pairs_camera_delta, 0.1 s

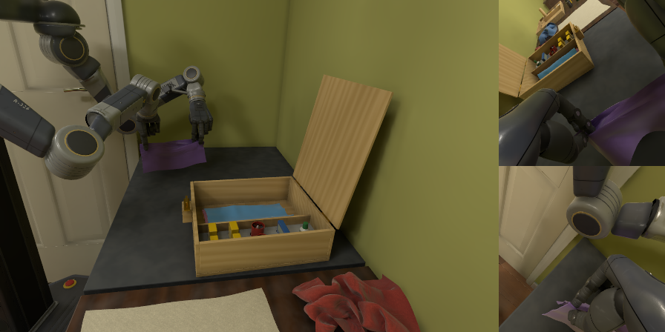R -361 -75 990, -5 91 40, -35 -40 85, 2, tips 15 26 124, 19 39 121, 7 45 63, -10 43 56, -22 42 51. L -192 -94 1041, -5 91 40, -34 -40 85, 0, tips 12 -44 121, 26 -47 124, 6 -63 123, -10 -43 56, -22 -42 51. Base. Camera 469, 5 -91 -40

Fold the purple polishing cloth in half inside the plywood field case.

R: position x=+13 y=-7 z=-16 rotation rx=-0.1 ry=+1.3 rz=+0.7 grip=-2 thumb thumb_x=+2 thumb_y=+14 thumb_z=-3 index index_x=+1 index_y=-7 index_z=-4 middle middle_x=+0 middle_y=-1 middle_z=+1 ring ring_x=+0 ring_y=+0 ring_z=+0 little little_x=+1 little_y=-1 little_z=+0 | L: position x=+16 y=-3 z=-20 rotation rx=-0.2 ry=+1.2 rz=+0.6 thumb thumb_x=+6 thumb_y=-14 thumb_z=-6 index index_x=-7 index_y=+11 index_z=-6 middle middle_x=+0 middle_y=+4 middle_z=-1 ring ring_x=+0 ring_y=+0 ring_z=+0 little little_x=+1 little_y=+0 little_z=+0 | base forward=+0 left=+0 turn_left=+0.0
